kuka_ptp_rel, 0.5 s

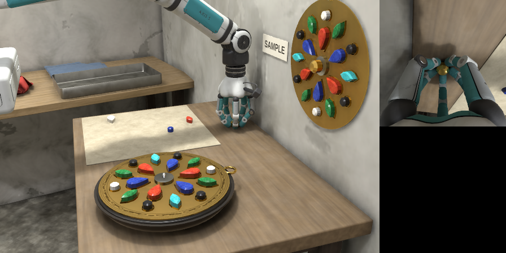R joints -10 72 53 0 55 -129, 756 117 13, 0 0 -100, -75 66 0, 26, tips 0 -21 147, 19 -6 147, 12 17 147, -13 17 147, -20 -6 147. Torso joints 748. Base. Camera 258 -916 470, 30 88 -38, 94 -33 -3

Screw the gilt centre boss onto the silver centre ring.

PTP_REL {A1 0.04, A2 -1.37, A3 1.24, A4 0.00, A5 0.12, A6 -0.04}
GRIP(7.6)
SET_thumb({thumb_x 0.0, thumb_y 6.5, thumb_z -4.1})
SET_index({index_x -9.6, index_y 2.8, index_z -6.0})
SET_middle({middle_x -5.3, middle_y -8.9, middle_z -6.3})
SET_ring({ring_x 6.6, ring_y -8.2, ring_z -6.2})
SET_little({little_x 9.6, little_y 2.5, little_z -6.2})
